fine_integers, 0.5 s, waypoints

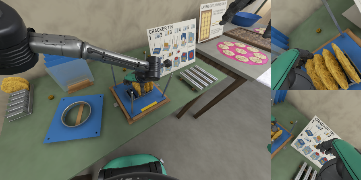R 443 -379 370, 1 1 -100, 87 49 1, 96, tips 15 -12 123, 21 106 124, 4 106 125, -13 107 122, -28 104 102. L 483 -63 76, -2 0 -100, -89 -46 2, 93, tips 16 11 123, 20 -101 124, 4 -93 125, -12 -91 121, -28 -92 108. Base. Head -7 42. Camera 152 -10 474, 62 -9 -78, -12 -99 2
44261,-37859,37039,15914,27078,137,9600,1496,-1204,12306,2110,10566,12424,397,10634,12532,-1252,10669,12162,-2813,10437,10222,48319,-6271,7584,26803,-16215,-327,9347,1554,1139,12329,2029,-10066,12423,410,-9349,12540,-1209,-9122,12140,-2793,-9230,10785,0,0,0,-1219,7372

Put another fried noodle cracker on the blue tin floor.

44285,-37867,37018,15913,27079,136,9600,1492,-1200,12307,2112,10562,12425,393,10631,12533,-1256,10666,12164,-2815,10434,10224,48323,-6276,7589,26802,-16217,-328,9600,1554,1619,12067,2041,-10384,12388,410,-9827,12541,-1211,-9602,12143,-2812,-9649,10669,-14,2,-1,-1215,7346
